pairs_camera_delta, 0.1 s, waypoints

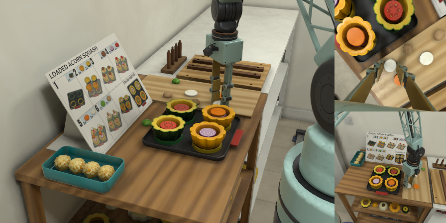R 198 -47 1497, 0 88 48, -46 -42 78, 48. Base. Camera 713, 0 -88 -48

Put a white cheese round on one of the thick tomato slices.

position x=-20 y=-34 z=-41 rotation rx=+0.1 ry=+0.0 rz=+0.0 grip=-3 | base forward=+0 left=+0 turn_left=+0.0
